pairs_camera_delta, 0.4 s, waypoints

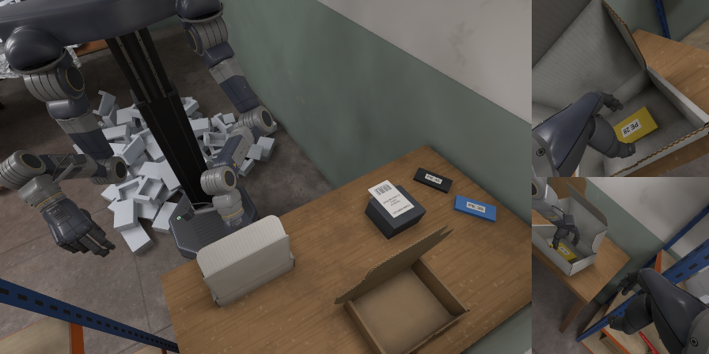R -405 159 690, 26 64 72, 63 45 -63, 46, tips 15 16 124, 23 77 125, 6 78 125, -10 40 66, -21 39 59. L -62 219 782, 9 61 78, -44 -68 58, 72, tips 15 -7 125, 24 -91 126, 6 -97 125, -10 -40 64, -21 -39 58. Base. Camera 1643, -8 -60 -79

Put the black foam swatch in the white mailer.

R: position x=+0 y=+0 z=+0 grip=+1 thumb thumb_x=+0 thumb_y=+0 thumb_z=+0 index index_x=+0 index_y=+0 index_z=+0 middle middle_x=+0 middle_y=+0 middle_z=-1 ring ring_x=+0 ring_y=+0 ring_z=-1 little little_x=+1 little_y=+0 little_z=-1 | L: position x=+19 y=-90 z=-6 rotation rx=+0.8 ry=-0.6 rz=+0.2 grip=+7 thumb thumb_x=+0 thumb_y=+7 thumb_z=-1 index index_x=+0 index_y=-3 index_z=+0 middle middle_x=+0 middle_y=+3 middle_z=+1 ring ring_x=+0 ring_y=+0 ring_z=+2 little little_x=+0 little_y=+0 little_z=+2 | base forward=+0 left=+0 turn_left=+0.0
